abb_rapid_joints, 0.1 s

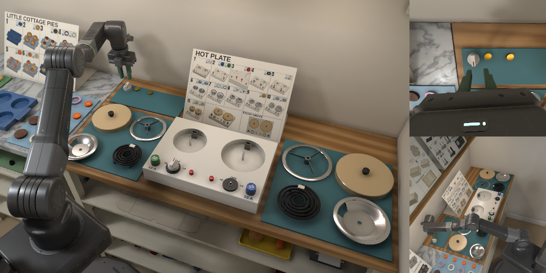R joints -34 70 25 0 86 11, 711 364 93, 0 0 -100, 39 -92 0, 27. Torso joints 480. Base. Camera -101 -733 1019, 55 44 -71, 62 -79 -1
MoveAbsJ [-34.3,69.7,24.9,-0.2,85.5,11.4], vmax, fine, tool0;
g_MoveTo 27.0;
Set_torso [480.0];
Set_base [0.0,0.0,0.0];

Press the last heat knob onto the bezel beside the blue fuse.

MoveAbsJ [-34.9,74.0,20.1,0.0,85.6,11.9], vmax, fine, tool0;
Set_base [0.0,-0.1,0.0];
